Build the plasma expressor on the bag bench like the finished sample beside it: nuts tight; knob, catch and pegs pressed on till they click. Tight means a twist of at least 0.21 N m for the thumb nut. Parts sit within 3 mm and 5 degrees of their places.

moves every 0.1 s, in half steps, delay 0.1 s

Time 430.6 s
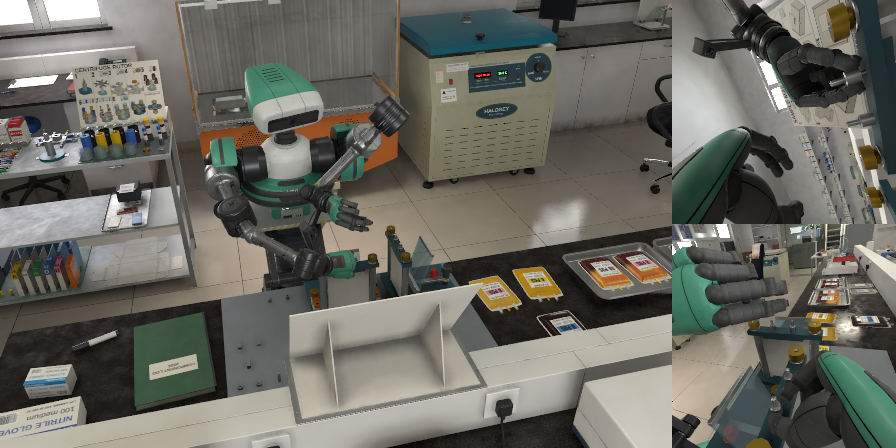C532 R491745586489572568598495521002t517534624i517558626m506546563r490543556l478542551e419715608 L513720602595518474518534592034t515478624i524429625m506429625r490460566l479461559e530661654

Rt500498500i499501500
Rt500498500i499502500
Rt500494500i499507499m500500502r500499501l500499501
Rt499494500m500498506r500498504l500499504
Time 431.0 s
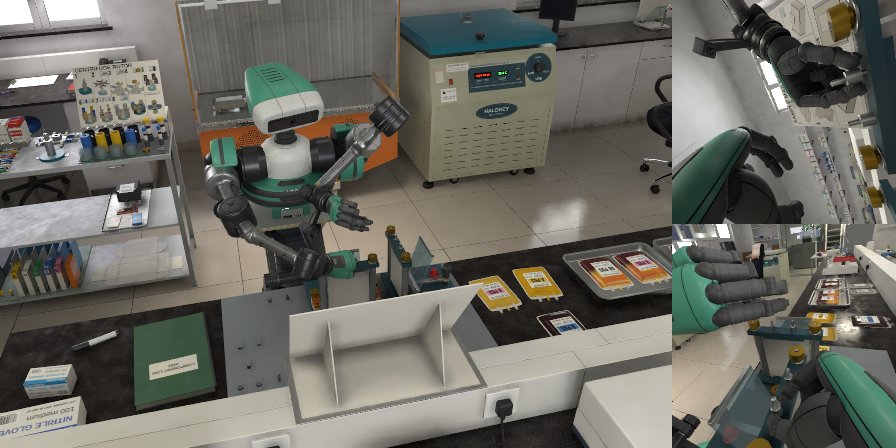C532 R491745587489572568598495521006t517532624i516560627m506546563r490543556l478542551e419715608 L513720602595518474518534592034t515478624i524429625m506429625r490460566l479461559e530661654

Ri499504499m500499504r500499503l500499503
Rt498497501m500499507r500499507l501499506
Rm500501504
Rt498498501i500499500
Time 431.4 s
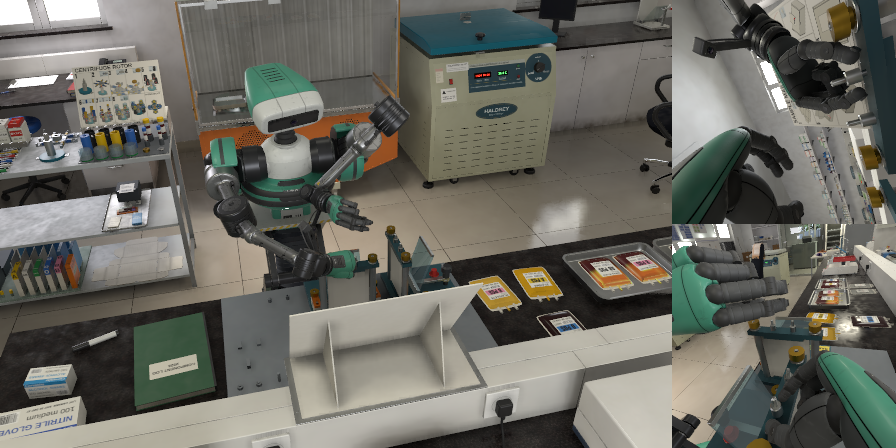C532 R491745587489572568598495521013t517527624i515566626m507544568r490541561l478540555e419715608 L513720602595518474518534592034t515478624i524429625m506429625r490460566l479461559e530661654

R500500500t497498500m500500502r500500502l500500502
Rr500500502
hold
Rt497498500m500500502
R500490500 L500500500
R500468500t497498500
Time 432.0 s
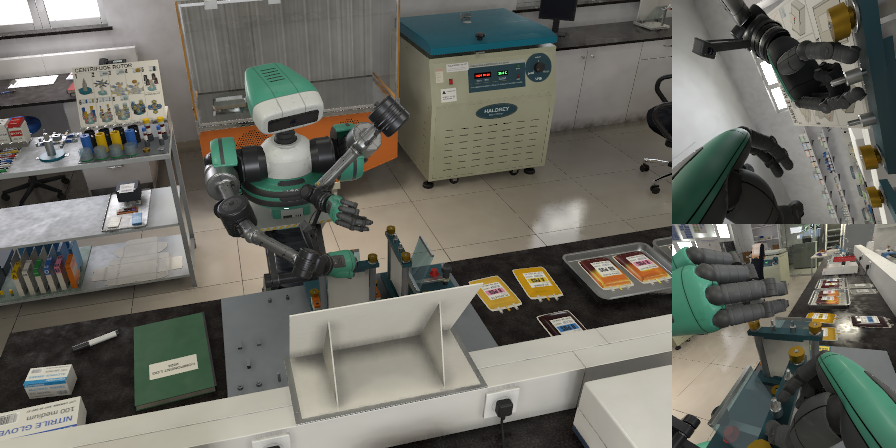C532 R491745587489572568598495521013t516526624i515565626m507544573r490541566l479540560e419715609 L513720602595518474518534592034t515478624i524429625m506429625r490460566l479461559e530661654

R493448501t499499500
R483440502496502500500t501502500
R457442500491506500500t502504500
R427448498486512497500e373486475
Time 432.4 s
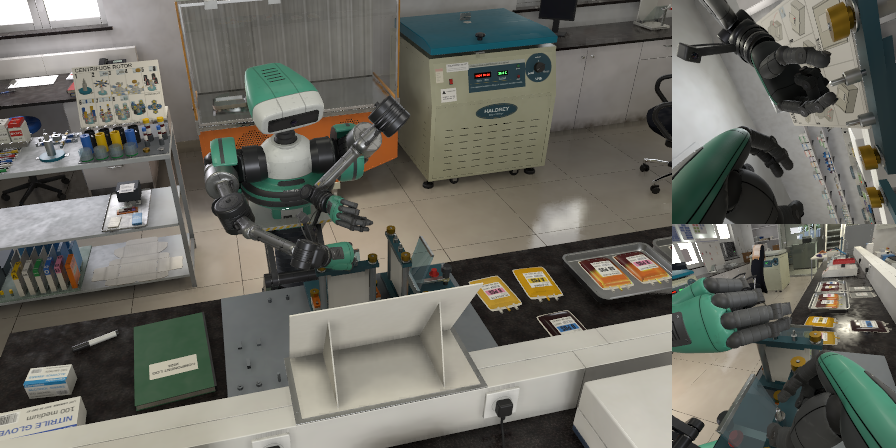C532 R490736587489573567598495521014t514525624i515565626m507544574r490541566l479540560e416712607 L513720602595518474518534592034t515478624i524429625m506429625r490460566l479461559e530661654

R395458495481516497500e344488484
R375468494477518497500t500501500e335488500
R368474494471520499500e336490521
R366482493470522500500e346492535
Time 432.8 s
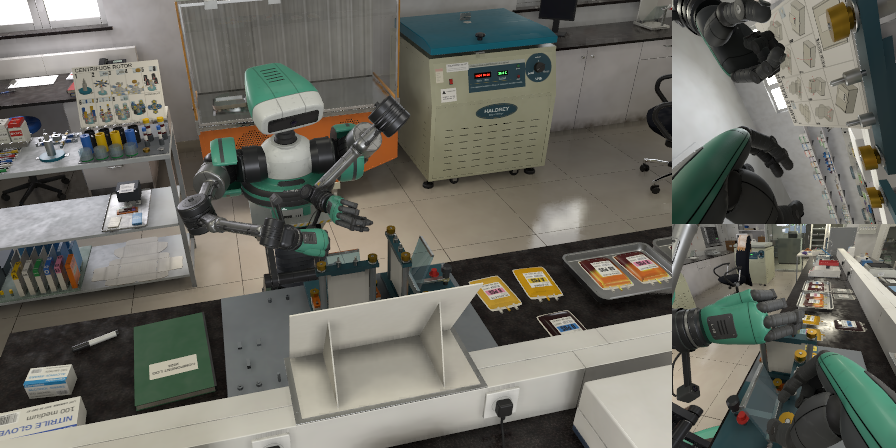C532 R472728586497581558599496512011t515529624i515565626m507544574r490541566l479540560e388710605 L513720602595518474518534592034t515478624i524429625m506429625r490460566l479461559e531661654

R366484493470522502500e361492547
R367486492470522502500e373490558
R367486492469522504500e384490568
R369486493469522504500e396492574
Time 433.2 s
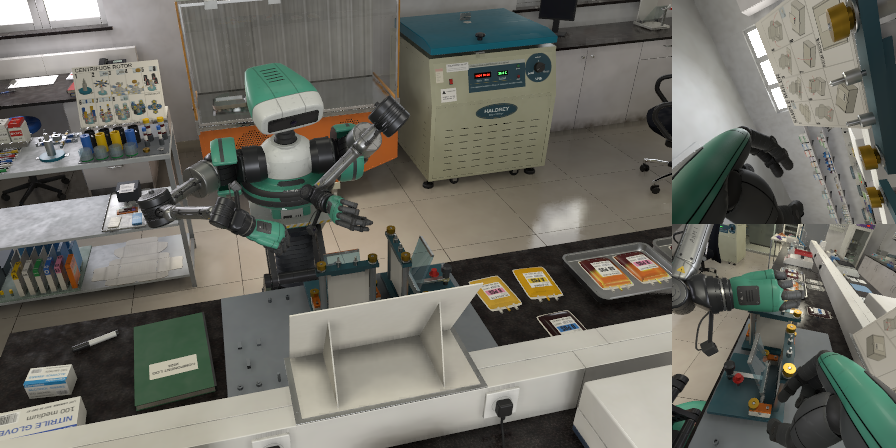C532 R445726584504592540600497497011t515529624i515565626m507544574r490541566l479540560e359708614 L513720602595518474518534592034t515478624i524429625m506429625r490460566l479461559e531661654

R369488493469520507500e407494580
R369490493471520508500e419496582
R370488491473518509500e429496585
R374488491476518508500
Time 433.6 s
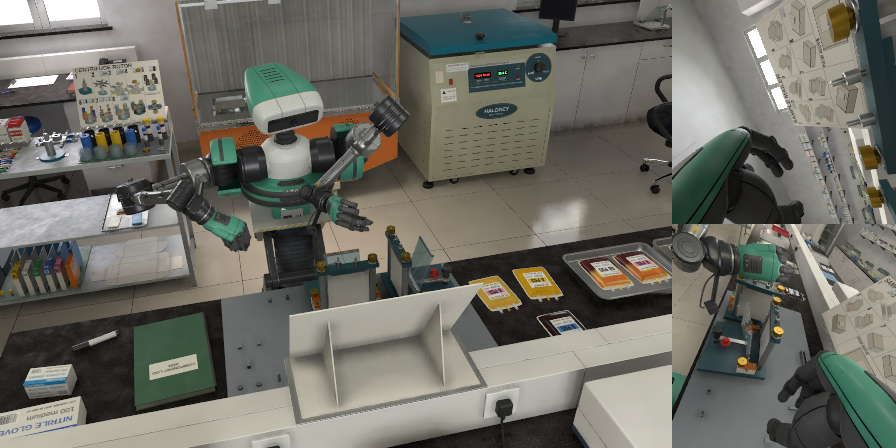C532 R419724581505598518598498482011t515529624i515565626m507544574r490541566l479540560e339707630 L513720602595518474518534592034t515478624i524429625m506429625r490460566l479461559e531661654

R383490491480514508500
R398492492486512506500
R420494494491508504500
R442494495494504503500
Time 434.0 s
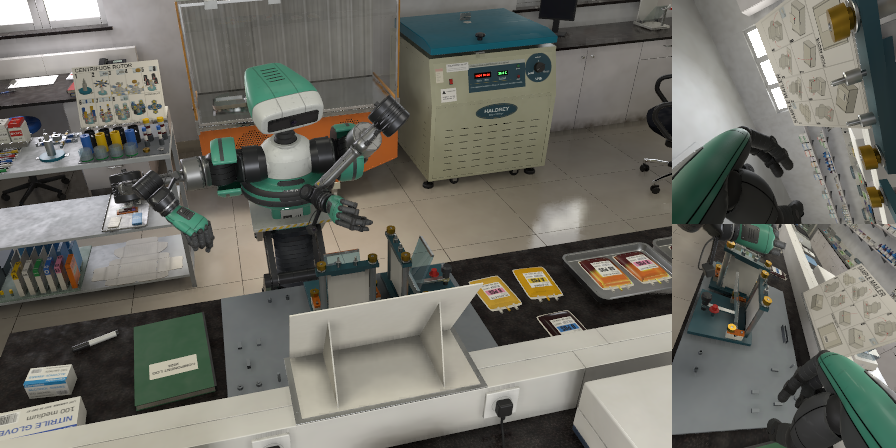C532 R396722579502600504596499472011t515529624i515565626m507544574r490541566l479540560e329707645 L513720602595518474518534592034t515478624i524429625m506429625r490460566l479461559e531661654

R465496498496502503500 L496500495503500508500t500496500i500504500m500504500e500496504
R483498498 L485502490508498520500t500494499i500503499m500503499r500500499e497490510
L473502483512496533500t500499500i500501500m500502500r500501500e503492511
L465504480515494544500t500498500i500501500m500501500r500501500e519504507
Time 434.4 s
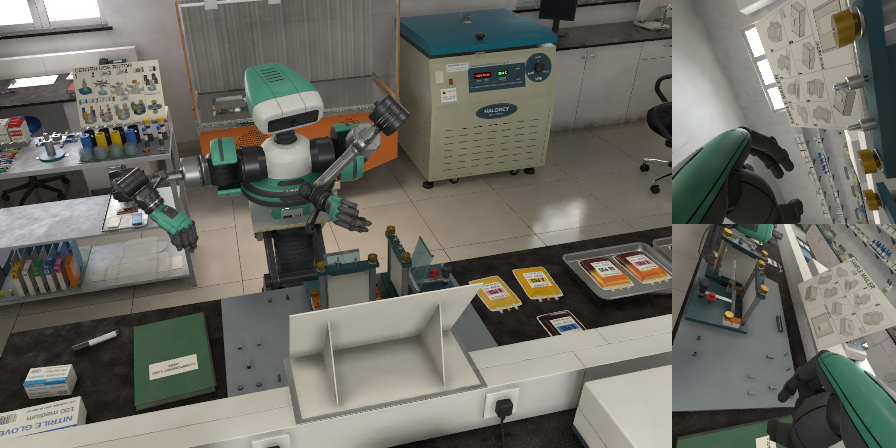C532 R387721578501600500595500470011t515529624i515565626m507544574r490541566l479540560e327707649 L512720601594524475516533593029t515475624i524431625m506431625r490460566l479461559e530660655

L466504475517492554500t501488497i499506499m500506498r500500498l500500499e537516506
L468504474520492562500t499500500i500500501m500501500r500499500l500500501e546526506
L472504476518492566500t500491498i500504499m500505499r500499499l500500499e552530509
L473504479515492566500t499506502i501498501m500497502r500500501l500500501e553530512
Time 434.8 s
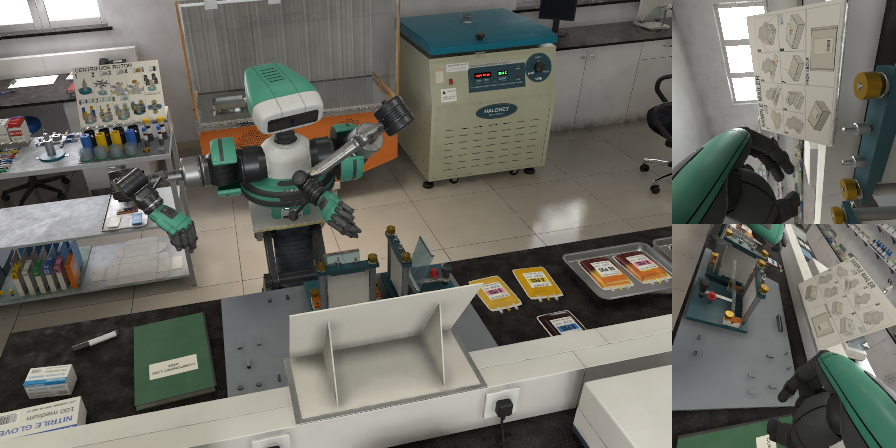C532 R387721578500600500595500470011t515529624i515565626m507544574r490541566l479540560e327707649 L504723597581557484501525597018t516468622i523435625m506435624r490460565l479461559e536663656

L476508481512492567500m500498501e553536512
L477510479511492569500e559550508
L481514481507492569500
L482518482504492565500
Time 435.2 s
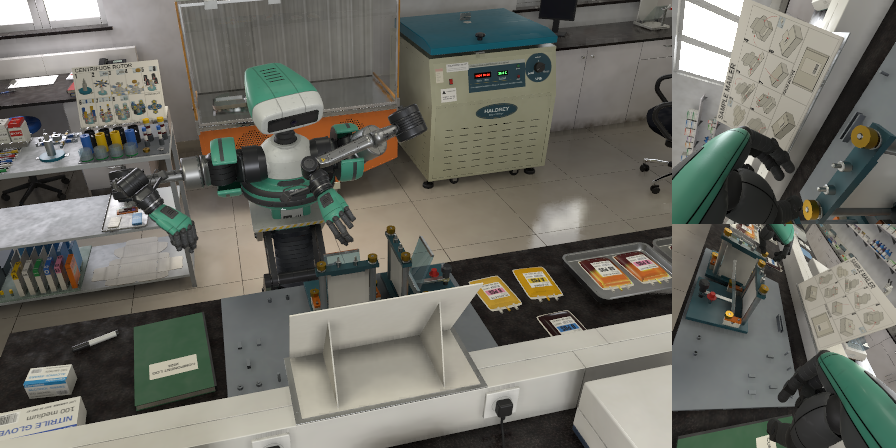C532 R387721578500600500595500470011t515529624i515565626m507544574r490541566l479540560e327707649 L497725593547588495487513598025t515473624i524433626m506433625r490460566l479461560e546670658

L485520485504494558500
L488520489502494548500
L492524494499496536500
L495530497501498521500
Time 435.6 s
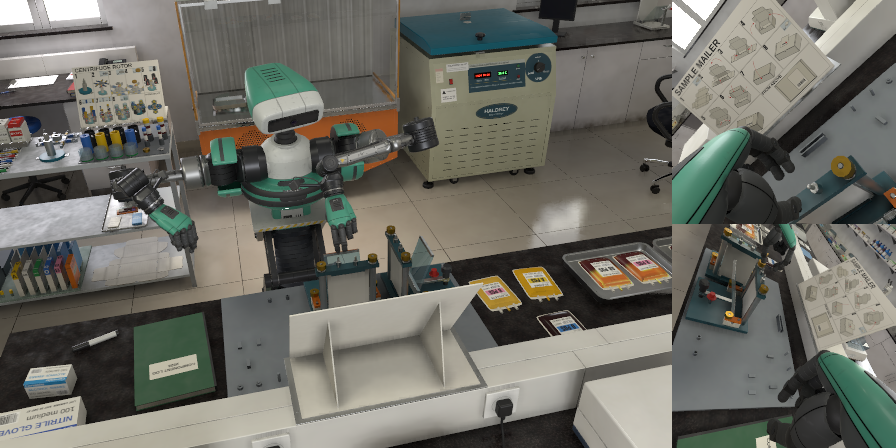C532 R387721578500600501595500470011t515529624i515565626m507544574r490541566l479540560e327707649 L492730590508600499479503598026t515474624i524433626m506433625r490460566l479461560e556680660

L498526499
hold
hold
hold
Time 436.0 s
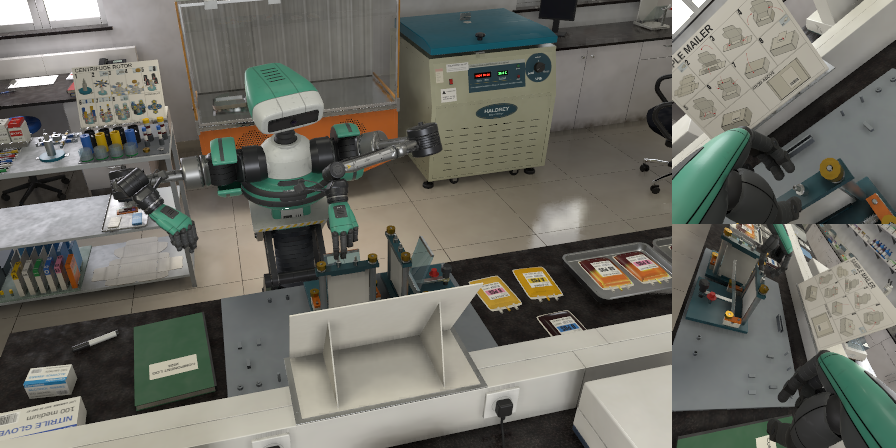C532 R387721578500600501595500470011t515529624i515565626m507544574r490541566l479540560e327707649 L491735590499600500478500597026t515474624i524433626m506433625r490460566l479461560e558684661

L501516498
L500534496499500497500e497502494
L499542497502500496500
L498532499
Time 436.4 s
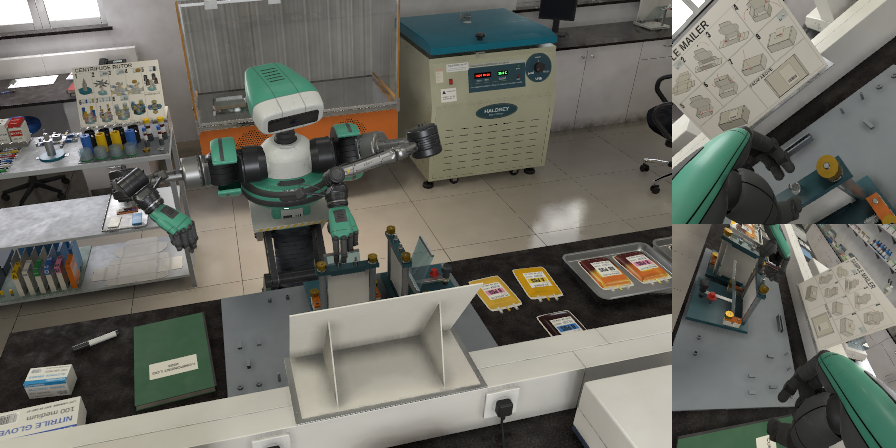C532 R387721578500600500595500470011t515529624i515565626m507544574r490541566l479540560e327707649 L492739589500600499478501597026t515474624i524433626m506433625r490460566l479461560e558684660

hold
L501506503
hold
Lt500495500i500506500m500505500
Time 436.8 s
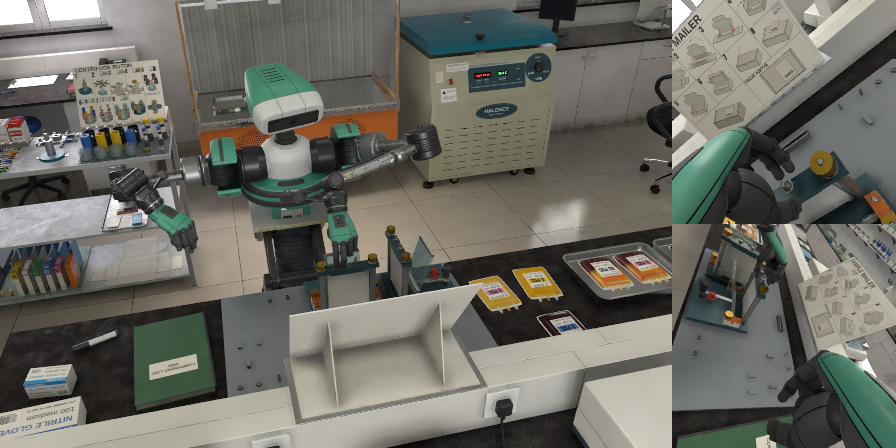C532 R387721578500600500595500470011t515529624i515565626m507544574r490541566l479540560e327707649 L491742589500600500478500597026t515474624i524433626m506433625r490460566l479461560e557685659

hold
Lt500495500i500506500m500505500
Lt500496500i500506500m500505500
Lt500496500i500506500m500505500
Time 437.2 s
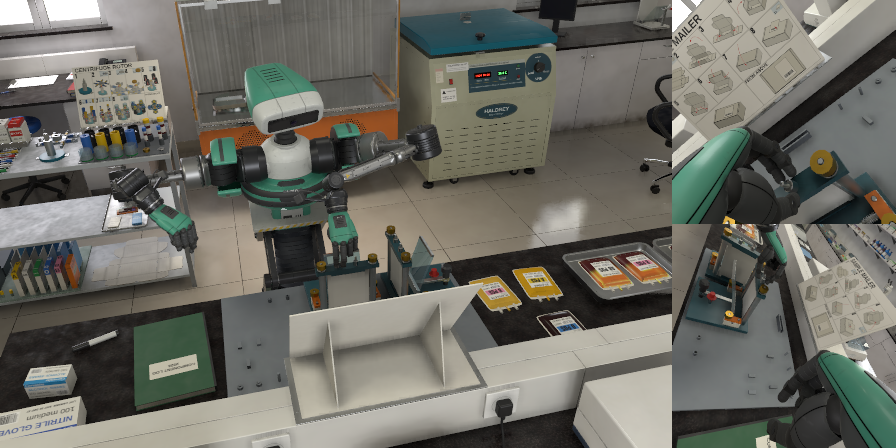C532 R387721578500600501595500470011t515529624i515565626m507544574r490541566l479540560e327707649 L491742589500600500478500597015t515469624i524439626m506438625r490460566l479461560e558685659

Lt500496500i500506500m500505500
Lt500496500i499507500m500505500
Lt500500499i499502500m500503500
Lt501491498i498505498m500504498r500500499l500500499
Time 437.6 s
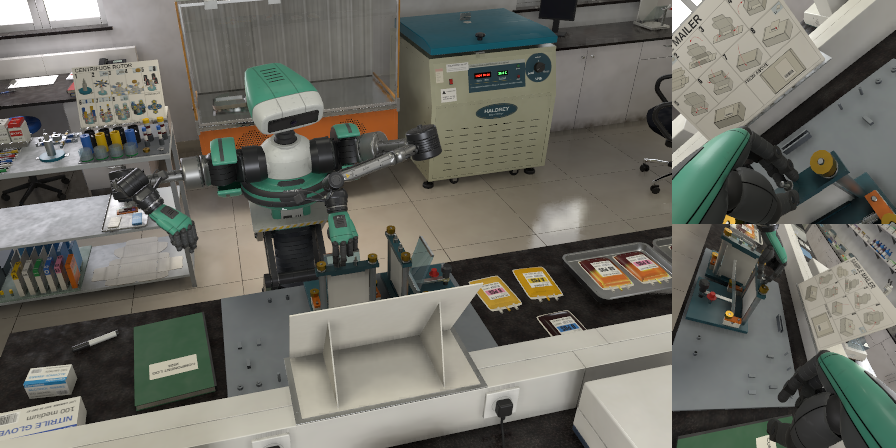C532 R387721578500600501595500470011t515529624i515565626m507544574r490541566l479540560e327707649 L491742589500600500478500597007t515466625i524445627m506443626r490460566l479461560e558685659

Lt502482494i498508496m500507496r500500497l500500497
Lt503476491i498511495m499509495l501500497
Lm499510495r500500497
L500502500t502477491i497512495m499511494r500500497l501499498
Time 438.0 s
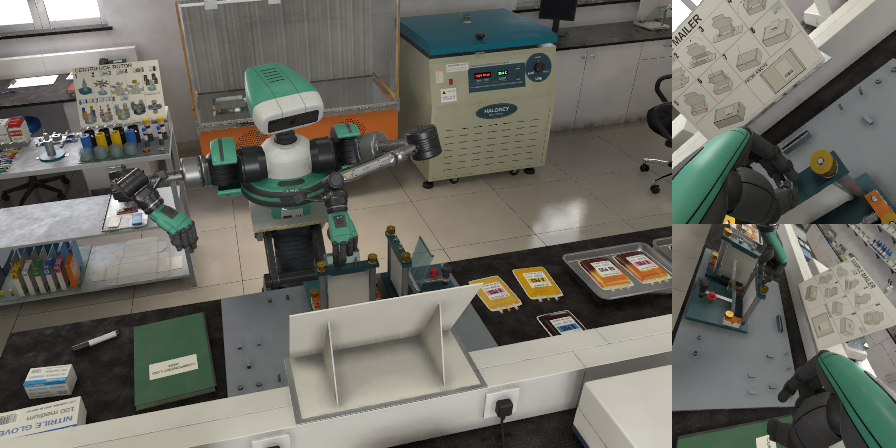C532 R387721578500600501595500470011t515529624i515565626m507544574r490541566l479540560e327707649 L491742589500600500478500597004t515464624i524446626m506444625r490460563l479461557e557685659

L500504500m500512494l500500498
L500508500r500500497l500500498
L500514500r500500497l500500498
L500518500
L500522500r500499498l500499498
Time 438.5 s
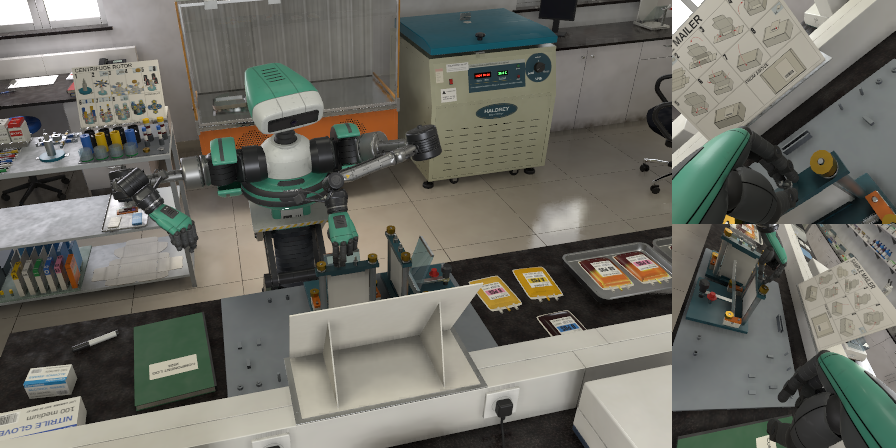C532 R387721578500600500595500470011t515529624i515565626m507544574r490541566l479540560e327707649 L492742589500600499478501597004t515463624i524446625m507444625r490460559l479460554e558685659

L500526500
L500530500
L500526500r499499499l500499499
L502526501
